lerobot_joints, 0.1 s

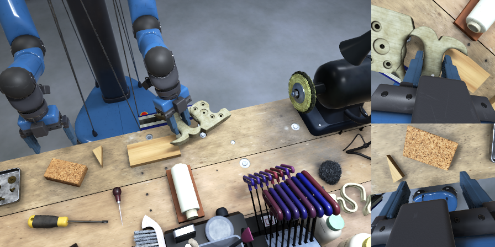R joints -8 34 89 0 -111 8, 641 -132 93, 21 3 -98, 1 -100 -3, 94. L joints -2 35 87 -10 -103 25, 675 235 96, 31 16 -94, 45 -89 0, 37. Torso joints 706. Camera 1134 128 837, -52 14 -84, 26 97 0
{"right_j1.pos": -8.4, "right_j2.pos": 33.9, "right_j3.pos": 89.2, "right_j4.pos": 0.0, "right_j5.pos": -110.7, "right_j6.pos": 8.3, "right_grip.pos": 100, "left_j1.pos": -1.7, "left_j2.pos": 34.6, "left_j3.pos": 86.8, "left_j4.pos": -9.7, "left_j5.pos": -103.3, "left_j6.pos": 24.9, "left_grip.pos": 39, "t1.pos": 705.6}

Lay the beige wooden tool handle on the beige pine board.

{"right_j1.pos": -8.4, "right_j2.pos": 33.8, "right_j3.pos": 89.2, "right_j4.pos": 0.1, "right_j5.pos": -110.7, "right_j6.pos": 8.3, "right_grip.pos": 100, "left_j1.pos": -7.2, "left_j2.pos": 36.9, "left_j3.pos": 81.5, "left_j4.pos": -12.2, "left_j5.pos": -101.8, "left_j6.pos": 32.9, "left_grip.pos": 1, "t1.pos": 705.7}
